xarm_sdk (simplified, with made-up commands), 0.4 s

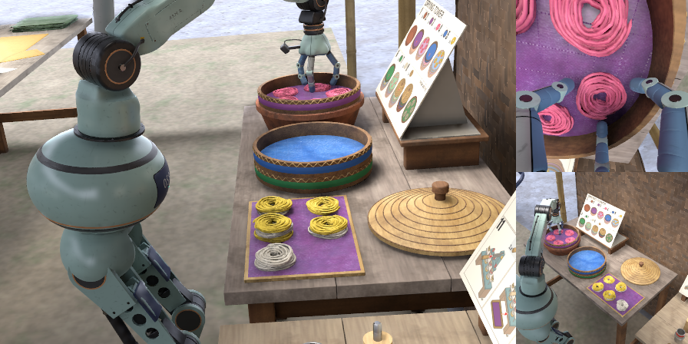R 474 459 117, 0 0 -100, 31 95 0, 83, tips 0 -50 147, 43 25 146, -43 24 147. Base. Camera 387 -1579 690, -5 92 -38, 100 2 -8
arm.set_servo_cartesian([474.2, 458.8, 117.2, -179.9, 0.1, 162.1])
arm.set_gripper_position(497)
arm.move_thumb(0.0, -49.8, 146.5)
arm.move_index(43.3, 24.6, 146.4)
arm.move_middle(-42.5, 24.5, 146.5)
base.move(0.0, 0.0, 0.0)

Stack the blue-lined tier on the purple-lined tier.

arm.set_servo_cartesian([474.2, 458.9, 157.2, -179.9, 0.1, 162.1])
arm.set_gripper_position(532)
arm.move_thumb(0.0, -51.8, 146.5)
arm.move_index(45.9, 26.4, 146.3)
arm.move_middle(-46.0, 26.2, 146.5)
